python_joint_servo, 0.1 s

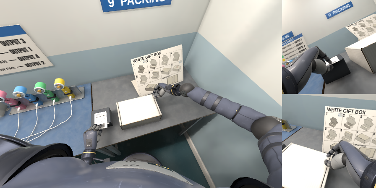R joints 51 35 -79 89 67 -30 36, 527 -15 944, -22 50 -84, 91 41 0, 2, tips 15 34 124, 16 59 125, 6 43 75, -10 41 66, -22 40 59. L joints -19 53 -65 104 -89 -84 141, 286 284 882, 76 4 -64, -61 -26 -74, 0, tips 15 -37 125, 16 -57 126, 6 -43 74, -10 -40 66, -21 -39 60. Torso joints 850. Base. Head 9 56. Camera 120 11 1549, 55 9 -83, 16 -99 0
right.servo_j([0.892, 0.616, -1.381, 1.554, 1.173, -0.521, 0.623])
right.gripper.move(0.002)
right.move_thumb(0.015, 0.034, 0.124)
right.move_index(0.016, 0.059, 0.125)
right.move_middle(0.006, 0.043, 0.075)
right.move_ring(-0.010, 0.041, 0.066)
right.move_little(-0.022, 0.040, 0.059)
left.servo_j([-0.334, 0.920, -1.132, 1.820, -1.547, -1.459, 2.454])
left.gripper.move(0.000)
left.move_thumb(0.015, -0.037, 0.125)
left.move_index(0.016, -0.057, 0.126)
left.move_middle(0.006, -0.043, 0.074)
left.move_ring(-0.010, -0.040, 0.066)
left.move_little(-0.021, -0.039, 0.060)
torso.move(0.850)
base.move(0.000, 0.000, 0.000)
head.move(0.158, 0.978)

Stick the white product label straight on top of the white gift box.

right.move_index(0.016, 0.059, 0.126)
right.move_middle(0.006, 0.043, 0.074)
left.servo_j([-0.339, 0.922, -1.133, 1.831, -1.550, -1.464, 2.447])
left.move_thumb(0.015, -0.041, 0.125)
left.move_index(0.016, -0.056, 0.126)
left.move_ring(-0.010, -0.041, 0.066)
head.move(0.155, 0.977)
